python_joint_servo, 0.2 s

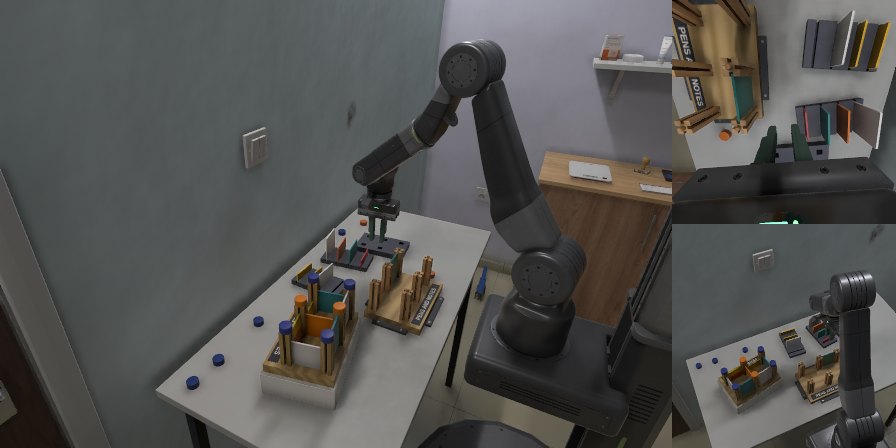R joints 12 38 93 0 49 -106, 503 -162 133, 0 0 -100, 100 8 0, 20. Torso joints 463. Base. Camera 121 838 747, 41 -78 -47, -89 -46 1
arm.servo_j([0.211, 0.670, 1.617, 0.001, 0.857, -1.859])
arm.gripper.move(0.020)
torso.move(0.463)
base.move(0.000, 0.000, 0.000)

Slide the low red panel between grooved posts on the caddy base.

arm.servo_j([0.243, 0.765, 1.498, 0.005, 0.875, -1.937])
